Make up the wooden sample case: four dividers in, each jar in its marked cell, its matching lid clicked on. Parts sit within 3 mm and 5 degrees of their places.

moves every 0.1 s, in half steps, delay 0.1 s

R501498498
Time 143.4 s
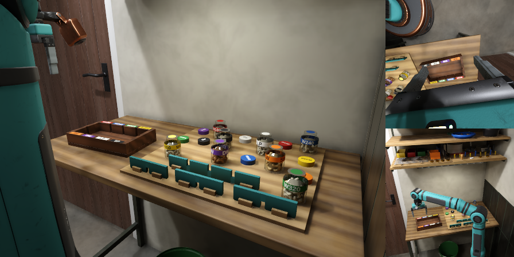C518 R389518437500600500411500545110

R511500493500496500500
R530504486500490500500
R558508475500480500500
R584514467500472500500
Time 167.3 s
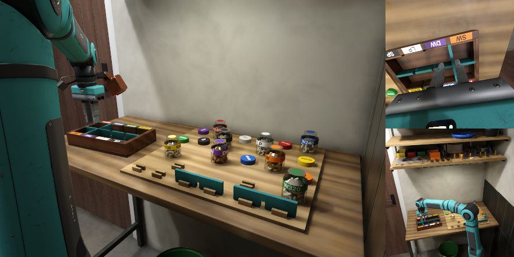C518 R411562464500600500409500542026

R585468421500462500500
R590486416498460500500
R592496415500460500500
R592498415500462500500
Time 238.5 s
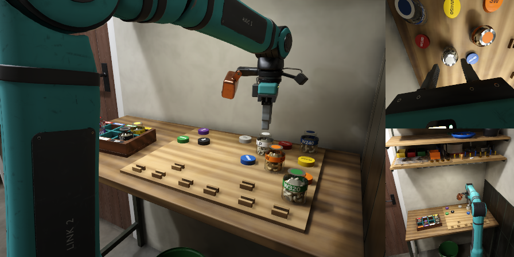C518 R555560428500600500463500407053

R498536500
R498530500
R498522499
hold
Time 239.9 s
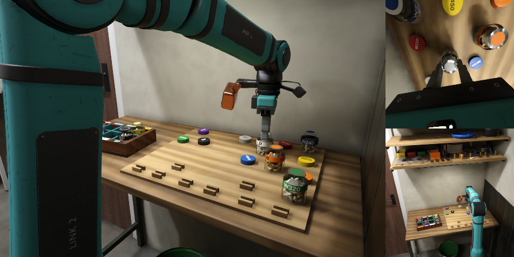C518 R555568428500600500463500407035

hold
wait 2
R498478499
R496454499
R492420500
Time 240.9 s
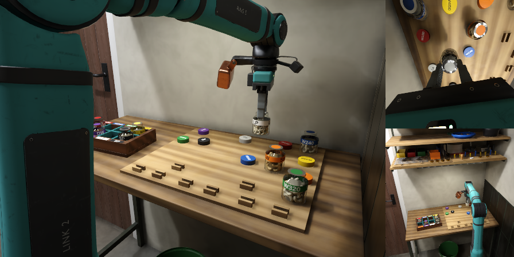C518 R549550429500600500463500407035

R378474524
R374490523
R374496523
R374498523
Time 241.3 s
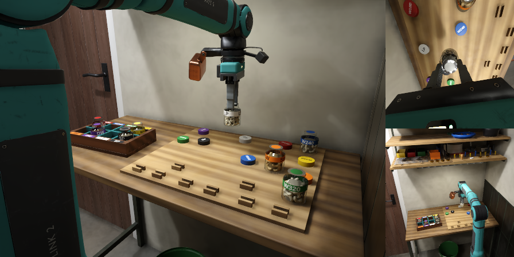C518 R527545434501600499463500407035

R372500524
R372500524
R372498524
R374498523
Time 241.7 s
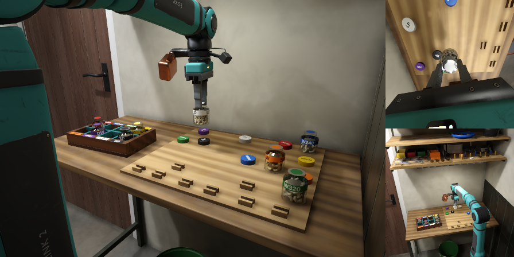C518 R504545439501600499463500407035

R374498523
R374500523
R374500523
R374500523
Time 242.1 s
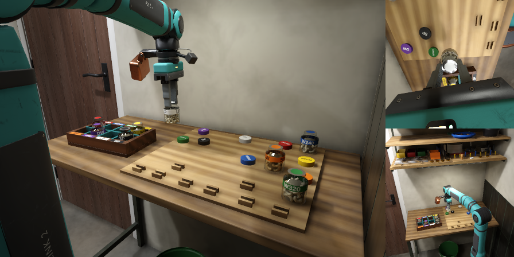C518 R480545443501600499463500407035

R374498523
R372498524
R372498526
R374500525
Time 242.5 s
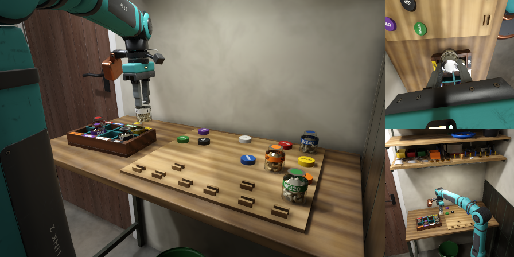C518 R457545448501600500463500407035

R378502522
R389508519
R407512517
R439518511
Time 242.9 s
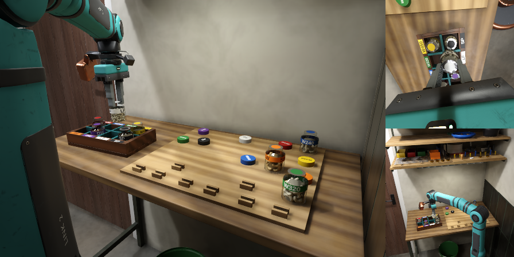C518 R435546452501600500463500407035

R467518506
R488514501
hold
hold
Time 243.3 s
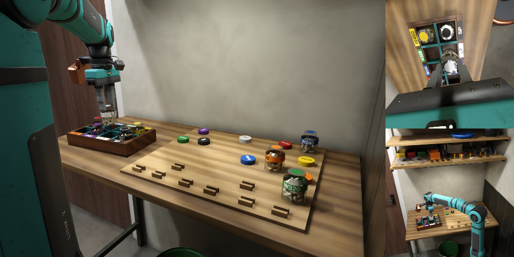C518 R429550454500600500463500407035

hold
hold
hold
R501496498
R503496497
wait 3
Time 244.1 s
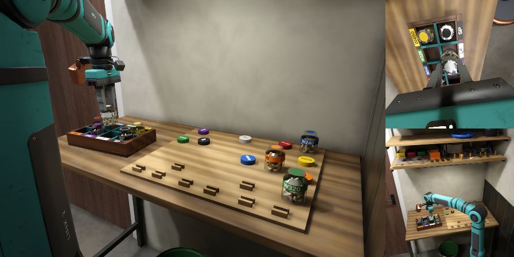C518 R429550454500600500463500407035

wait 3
R501510496
R501526496502498500500
R501550498
R501564498
R501566498
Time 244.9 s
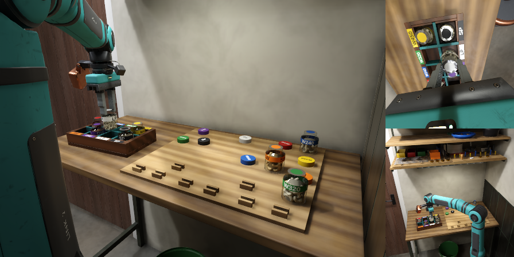C518 R429554453500600500464500407035

R501558496
R501540498
R501526496500500500517
R501510498
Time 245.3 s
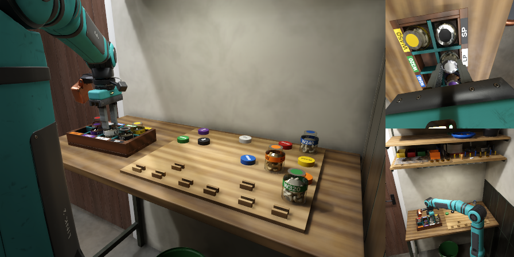C518 R429566453500600500464500407035

hold
hold
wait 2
R500478498
R503456497
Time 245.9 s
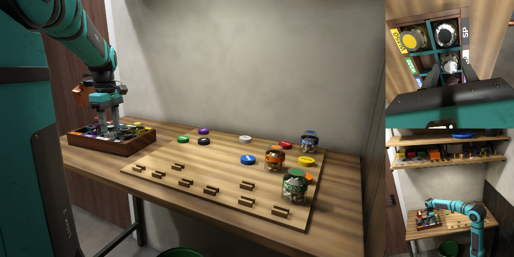C518 R429568453500600500464500407052

R524438488
R552434477
R583450463
R604470455
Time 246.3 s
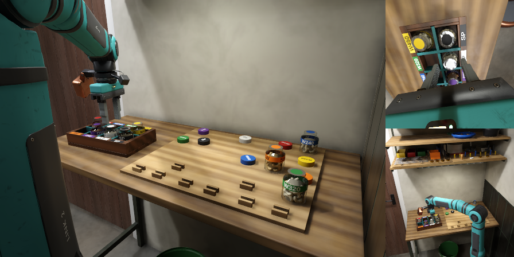C518 R433559452500600500464500407052

R615486451
R619496450
R619498450
R619498450
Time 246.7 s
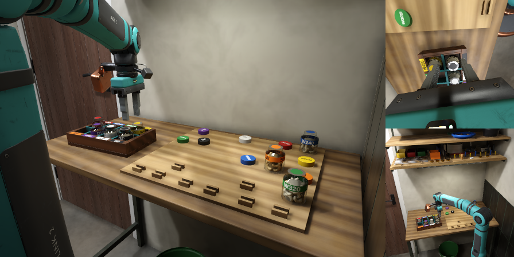C518 R453555443499600500464500407052

R619498450
R619498450
R619500450
R619500450
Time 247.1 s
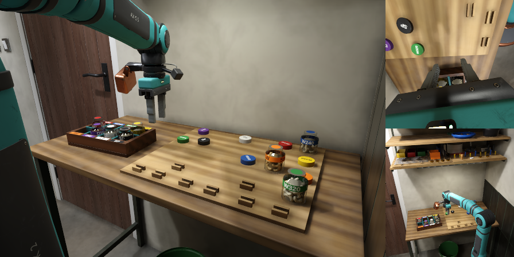C518 R475555435499600500464500407052

R619500450
R619498450
R621498449
R621498449
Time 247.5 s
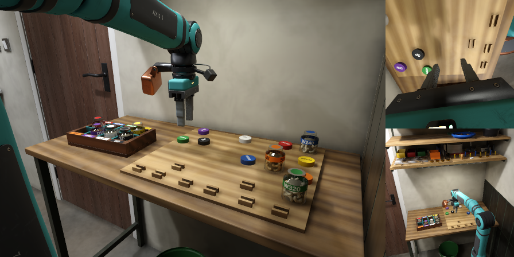C518 R497555426499600501464500407052

R619500450
R619500450
R619500450
R619500450
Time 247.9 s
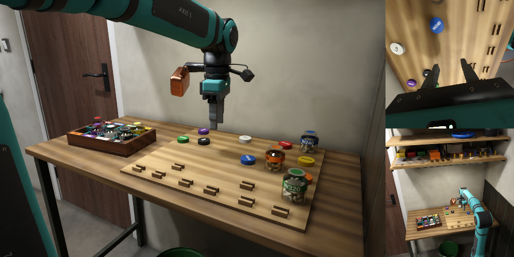C518 R519555416499600501464500407052

R619500450
R617502450
R604508455
R588514464
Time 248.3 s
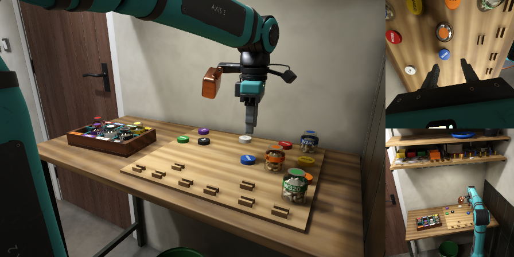C518 R542555407499600501464500407052

R558518475
R532518486
R511514493
hold
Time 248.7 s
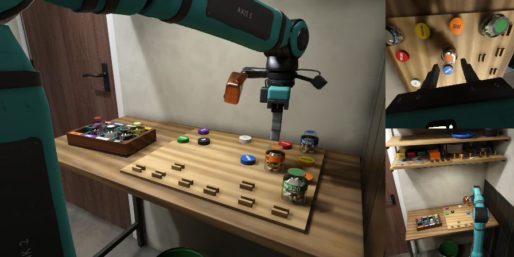C518 R554558402500600501464500407052

R500500500
hold
hold
hold
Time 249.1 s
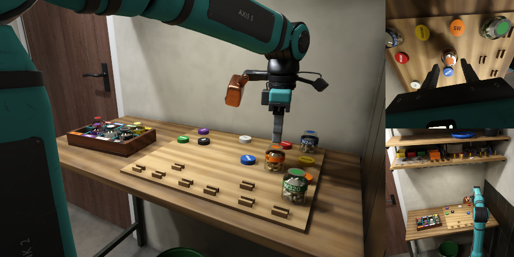C518 R555559402500600500464500407052

hold
hold
R496498499
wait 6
R498508500
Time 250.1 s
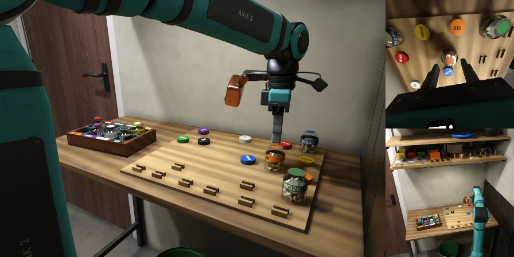C518 R554559402500600500464500407052

R498520500500502500500
R498534500
R498538500
R498532499
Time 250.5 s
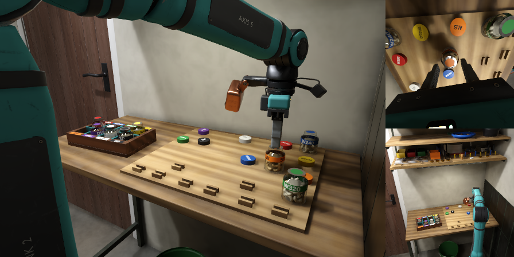C518 R554564402500600500463500407052

R498520499
R498508499
hold
hold
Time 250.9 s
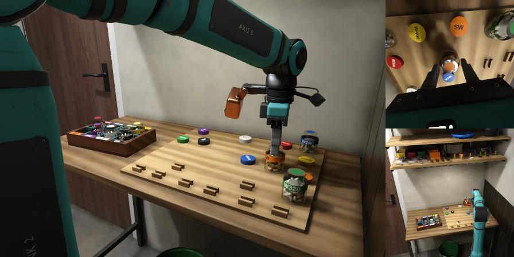C518 R554568402500600500463500407052

R498498499500500500460
R498498499500500500460
R498498499500500500460
R498498499500500500490
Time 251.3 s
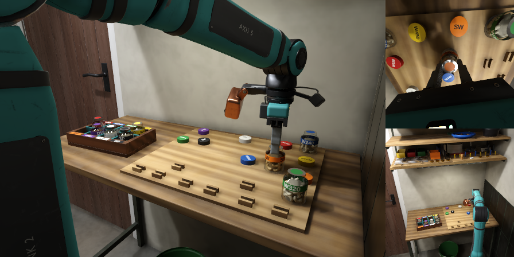C518 R554568402500600500463500407035

R498498500500500500490
R498498500500500500490
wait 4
R500480498
R498458499
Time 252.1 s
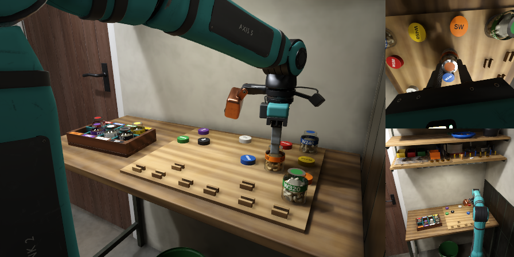C518 R554568403500600500463500407034

R494424500
R484402504
R459404516
R429420528
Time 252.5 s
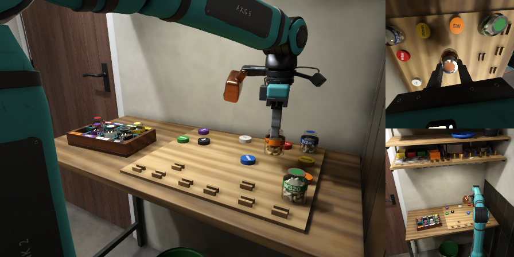C518 R553554403500600500463500407034

R405448540
R391470544
R388488547
R386496547
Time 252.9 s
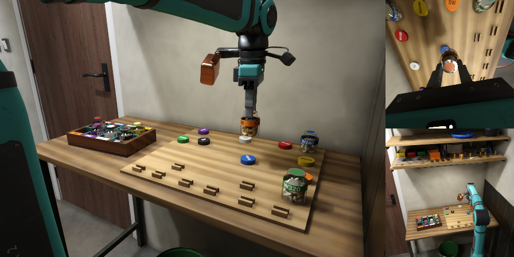C518 R536545411501600500463500407034

R384498547
R384500547
R384498547
R386500547
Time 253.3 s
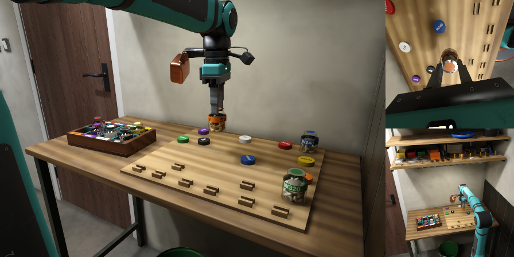C518 R514545420501600499463500407034

R386500547
R386500547
R386500547
R386500547
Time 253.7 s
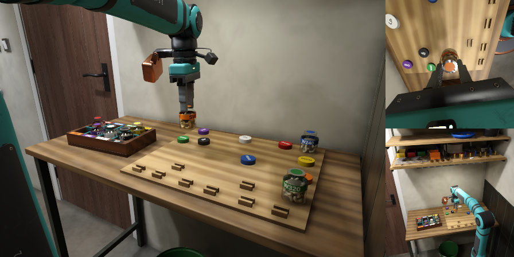C518 R493545428501600500463500407034

R384500547
R384498547
R386498547
R386498547
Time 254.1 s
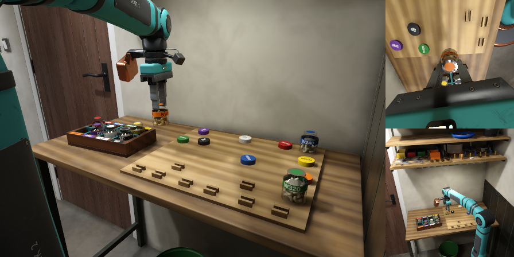C518 R472545437501600500463500407034

R386500547
R386500547
R386500547
R386498547
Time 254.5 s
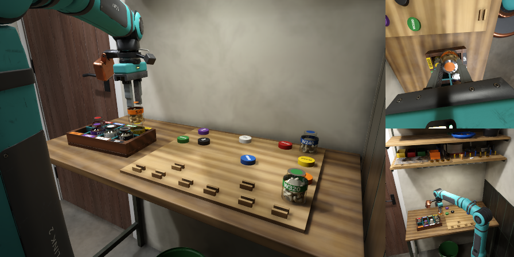C518 R451545446501600500463500407034

R386500547
R386498547
R386500547
R386500547
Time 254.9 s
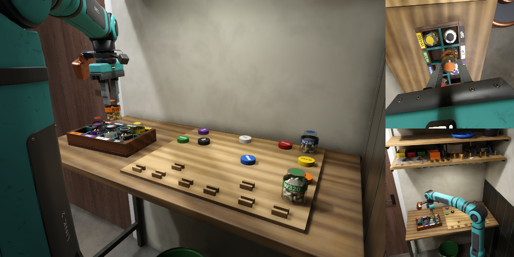C518 R430545455501600500463500407034

R388500547
R390502546
R403506541
R420514534
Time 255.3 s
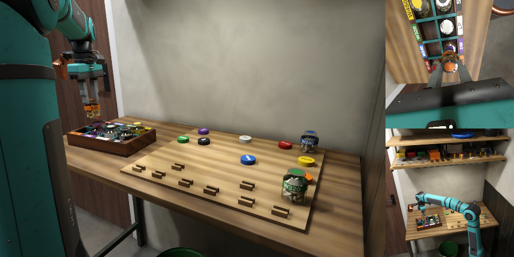C518 R409545464501600500463500407034

R448518521
R472518511
hold
R498504499
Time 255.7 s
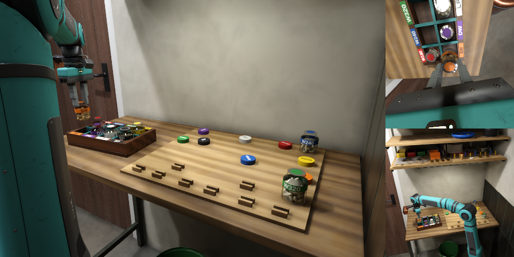C518 R400549468500600500463500407034

R500498498
hold
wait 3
R503496495
hold
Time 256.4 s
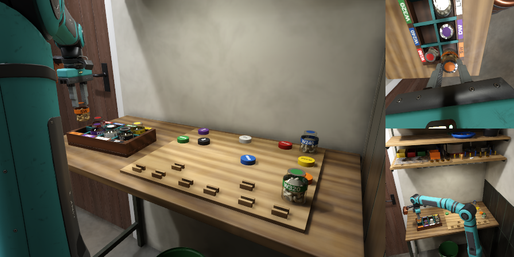C518 R400549468500600500463500407034

hold
hold
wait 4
R503510497
R503528497
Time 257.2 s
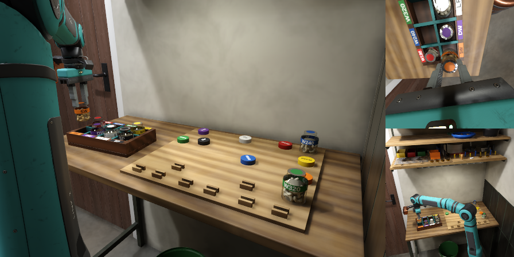C518 R400549468500600500463500407034

R503550497
R501564498
R501566496
R501558496
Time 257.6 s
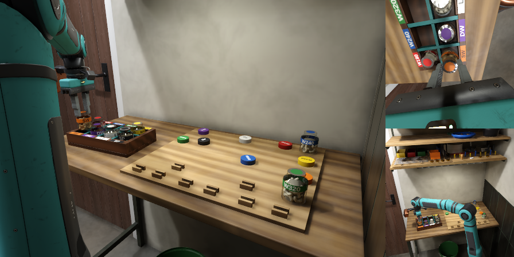C518 R400559468500600500463500407034

R501540498
R500526498500500500518
R500512498
hold
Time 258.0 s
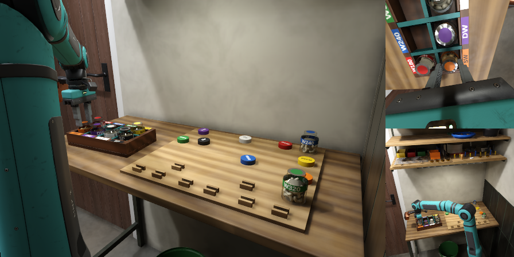C518 R400567468500600500463500407049

hold
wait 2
R501476498
R505456495
R524438482
